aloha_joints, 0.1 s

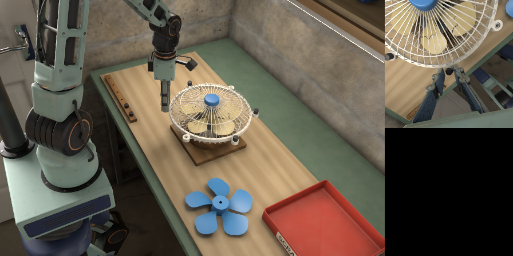R joints -38 15 -12 124 5 41 52, 368 174 167, 0 0 -100, -50 -87 0, 25. Torso joints 393. Base. Camera 7 -619 913, 36 61 -70, 88 -47 5
[-0.667, 0.259, -0.215, 2.171, 0.084, 0.716, 0.915, 0.18, 0.393, 0.000, 0.000, 0.000]

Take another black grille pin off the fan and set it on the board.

[-0.667, 0.259, -0.215, 2.170, 0.084, 0.717, 0.915, 0.00, 0.393, 0.000, 0.000, 0.000]
